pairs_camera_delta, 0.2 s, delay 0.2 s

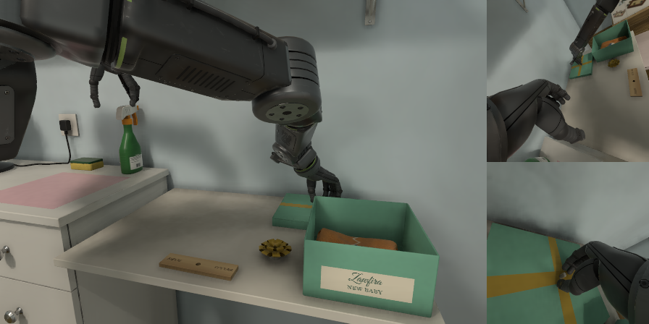R 205 106 798, 10 96 27, 86 -22 47, 18, tips 12 24 105, 18 55 105, 4 55 105, -10 55 102, -23 57 92. L -283 -132 663, 2 97 23, -92 11 -37, 59, tips 12 -3 105, 18 -75 106, 3 -75 105, -11 -76 103, -23 -77 91. Base. Camera 326, -2 -97 -22

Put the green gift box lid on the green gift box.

R: position x=+0 y=+7 z=+1 rotation rx=+0.0 ry=+0.0 rz=-0.1 grip=-1 thumb thumb_x=+1 thumb_y=+1 thumb_z=+0 index index_x=+0 index_y=-1 index_z=+0 middle middle_x=+0 middle_y=+0 middle_z=+0 ring ring_x=+0 ring_y=+1 ring_z=+0 little little_x=+0 little_y=+0 little_z=+0 | L: position x=+0 y=+0 z=+0 grip=+1 index index_x=+0 index_y=+0 index_z=+0 middle middle_x=+0 middle_y=+0 middle_z=+0 ring ring_x=+0 ring_y=+0 ring_z=+0 little little_x=+0 little_y=+0 little_z=+0 | base forward=+0 left=+0 turn_left=+0.0
